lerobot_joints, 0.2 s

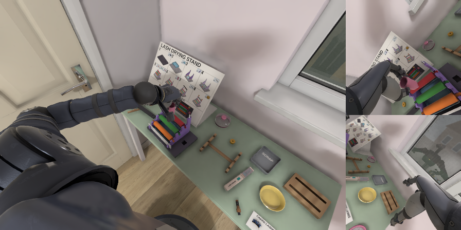R joints -51 53 36 138 58 -37 2, 378 -329 228, 32 12 -94, 88 32 34, 96, tips 15 -12 123, 24 105 125, 7 107 126, -10 40 65, -21 39 60. L joints 14 60 -28 124 26 -63 28, 499 299 188, 20 20 -96, -95 29 -14, 24, tips 15 -26 124, 24 -66 126, 6 -65 125, -10 -43 56, -22 -41 51. Torso joints 799. Base. Head 33 51. Camera 114 41 704, 52 34 -78, 54 -84 0
{"right_j1.pos": -51.0, "right_j2.pos": 52.9, "right_j3.pos": 35.9, "right_j4.pos": 138.4, "right_j5.pos": 58.0, "right_j6.pos": -36.5, "right_j7.pos": 2.0, "right_grip.pos": 100, "right_thumb_x.pos": 15.3, "right_thumb_y.pos": -12.1, "right_thumb_z.pos": 123.0, "right_index_x.pos": 24.1, "right_index_y.pos": 105.0, "right_index_z.pos": 124.6, "right_middle_x.pos": 6.6, "right_middle_y.pos": 106.5, "right_middle_z.pos": 125.6, "right_ring_x.pos": -9.6, "right_ring_y.pos": 40.1, "right_ring_z.pos": 65.5, "right_little_x.pos": -21.5, "right_little_y.pos": 39.0, "right_little_z.pos": 59.6, "left_j1.pos": 13.8, "left_j2.pos": 59.7, "left_j3.pos": -27.7, "left_j4.pos": 124.5, "left_j5.pos": 26.3, "left_j6.pos": -63.3, "left_j7.pos": 28.3, "left_grip.pos": 25, "left_thumb_x.pos": 14.8, "left_thumb_y.pos": -26.2, "left_thumb_z.pos": 124.2, "left_index_x.pos": 23.8, "left_index_y.pos": -65.6, "left_index_z.pos": 125.8, "left_middle_x.pos": 5.7, "left_middle_y.pos": -64.6, "left_middle_z.pos": 124.8, "left_ring_x.pos": -10.1, "left_ring_y.pos": -43.4, "left_ring_z.pos": 55.6, "left_little_x.pos": -21.8, "left_little_y.pos": -41.3, "left_little_z.pos": 50.7, "t1.pos": 798.8, "forward.pos": 0.0, "left.pos": 0.0, "turn_left.pos": 0.0, "pan.pos": 33.0, "tilt.pos": 51.5}

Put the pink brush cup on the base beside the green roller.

{"right_j1.pos": -51.0, "right_j2.pos": 52.9, "right_j3.pos": 35.9, "right_j4.pos": 138.3, "right_j5.pos": 58.1, "right_j6.pos": -36.4, "right_j7.pos": 2.0, "right_grip.pos": 100, "right_thumb_x.pos": 15.4, "right_thumb_y.pos": -12.1, "right_thumb_z.pos": 123.0, "right_index_x.pos": 24.1, "right_index_y.pos": 105.9, "right_index_z.pos": 124.2, "right_middle_x.pos": 6.6, "right_middle_y.pos": 106.7, "right_middle_z.pos": 125.6, "right_ring_x.pos": -9.6, "right_ring_y.pos": 40.2, "right_ring_z.pos": 65.4, "right_little_x.pos": -20.9, "right_little_y.pos": 39.0, "right_little_z.pos": 59.2, "left_j1.pos": 14.8, "left_j2.pos": 52.7, "left_j3.pos": -31.8, "left_j4.pos": 129.6, "left_j5.pos": 18.2, "left_j6.pos": -72.5, "left_j7.pos": 31.6, "left_grip.pos": 9, "left_thumb_x.pos": 16.9, "left_thumb_y.pos": -47.0, "left_thumb_z.pos": 117.8, "left_index_x.pos": 21.9, "left_index_y.pos": -53.0, "left_index_z.pos": 122.0, "left_middle_x.pos": 5.4, "left_middle_y.pos": -55.9, "left_middle_z.pos": 121.2, "left_ring_x.pos": -10.4, "left_ring_y.pos": -42.8, "left_ring_z.pos": 55.6, "left_little_x.pos": -21.3, "left_little_y.pos": -41.3, "left_little_z.pos": 50.7, "t1.pos": 798.8, "forward.pos": 0.0, "left.pos": 0.0, "turn_left.pos": 0.0, "pan.pos": 32.8, "tilt.pos": 51.5}
